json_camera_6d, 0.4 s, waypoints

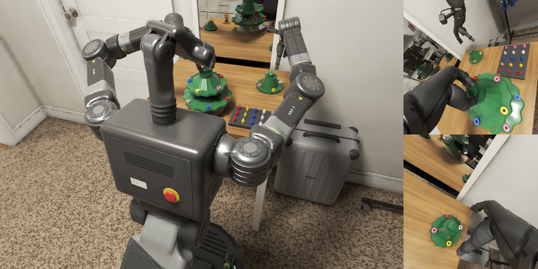R 347 -327 1220, -2 70 72, 41 -65 64, 96, tips 15 -12 123, 24 105 124, 6 106 125, -10 40 66, -21 39 59. L 16 -268 1115, 7 70 71, -88 38 -28, 22, tips 15 -26 124, 23 -63 126, 6 -64 126, -10 -43 56, -22 -42 51. Base. Camera 1596, -7 -71 -70
{"right": {"position": [0.347, -0.327, 1.220], "rotation": [-0.913, -0.302, 0.273, 0.407, -0.650, 0.642], "gripper": 0.096, "thumb": [0.015, -0.012, 0.123], "index": [0.024, 0.105, 0.124], "middle": [0.006, 0.106, 0.125], "ring": [-0.010, 0.040, 0.066], "little": [-0.021, 0.039, 0.059]}, "left": {"position": [0.016, -0.268, 1.115], "rotation": [0.465, 0.611, -0.641, -0.883, 0.375, -0.282], "gripper": 0.022, "thumb": [0.015, -0.026, 0.124], "index": [0.023, -0.063, 0.126], "middle": [0.006, -0.064, 0.126], "ring": [-0.010, -0.043, 0.056], "little": [-0.022, -0.042, 0.051]}, "base": [0.000, 0.000, 0.000]}

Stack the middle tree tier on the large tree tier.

{"right": {"position": [0.319, -0.343, 1.225], "rotation": [-0.914, -0.239, 0.327, 0.400, -0.663, 0.632], "gripper": 0.096, "thumb": [0.015, -0.012, 0.123], "index": [0.024, 0.105, 0.124], "middle": [0.006, 0.106, 0.125], "ring": [-0.011, 0.040, 0.067], "little": [-0.021, 0.039, 0.059]}, "left": {"position": [0.016, -0.268, 1.116], "rotation": [0.465, 0.612, -0.640, -0.883, 0.375, -0.283], "gripper": 0.007, "thumb": [0.015, -0.047, 0.118], "index": [0.022, -0.053, 0.123], "middle": [0.006, -0.054, 0.122], "ring": [-0.011, -0.043, 0.056], "little": [-0.021, -0.041, 0.051]}, "base": [0.000, 0.000, 0.000]}
